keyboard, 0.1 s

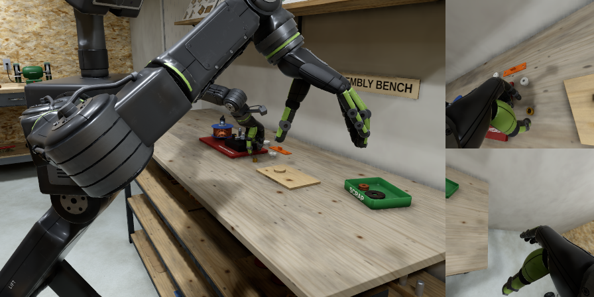R 148 142 564, 0 100 0, 99 0 -13, 96, tips 15 -12 123, 21 106 124, 4 106 125, -13 107 122, -28 104 102. L 117 385 1339, 0 100 1, -63 0 -78, 28, tips 15 -17 124, 15 -76 126, 7 -43 74, -10 -40 66, -21 -39 59. Base. Camera 435, 0 27 96, 100 1 0

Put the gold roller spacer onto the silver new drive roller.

L> d1 f8 s1 x5 thumb 0 -5 0 index 0 6 0
